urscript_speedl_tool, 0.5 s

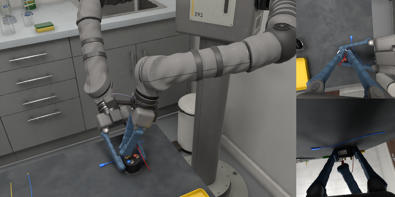R -67 626 624, 40 57 -72, 87 0 48, 50. L -80 578 621, -35 94 -6, -18 0 98, 3. Camera 647, -2 55 84, 100 3 0

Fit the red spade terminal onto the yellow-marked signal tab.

speedl(in_tool([0.000, 0.000, 0.000, 0.00, 0.00, 0.00]), a=5) # right
rq_move(172) # right
speedl(in_tool([-0.012, -0.007, 0.011, -0.07, 0.07, -0.02]), a=5) # left
rq_move(255) # left
